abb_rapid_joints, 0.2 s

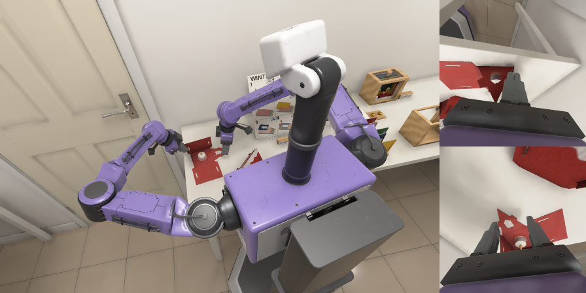R joints 112 12 70 99 -54 -76 35, 452 57 64, 11 13 -99, -92 38 -5, 56. L joints 111 64 61 104 -47 -66 -49, 527 229 56, 16 -44 -88, 97 -8 21, 1. Torso joints 666. Base. Camera -210 245 829, 65 -16 -74, -35 -93 -11
T_ROB_R: MoveAbsJ [111.9,12.4,69.7,98.5,-54.2,-75.7,34.7], vmax, fine, tool0;
T_ROB_R: g_MoveTo 56.4;
T_ROB_L: MoveAbsJ [111.3,64.1,61.1,104.0,-47.1,-65.8,-49.5], vmax, fine, tool0;
T_ROB_L: g_MoveTo 0.8;
Set_torso [666.2];
Set_base [0.0,0.0,0.0];

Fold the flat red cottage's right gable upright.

T_ROB_R: MoveAbsJ [109.8,14.2,70.2,96.9,-47.5,-85.4,21.4], vmax, fine, tool0;
T_ROB_L: MoveAbsJ [111.0,63.8,60.9,103.8,-47.3,-65.6,-49.5], vmax, fine, tool0;
T_ROB_L: g_MoveTo 0.0;
Set_torso [667.1];
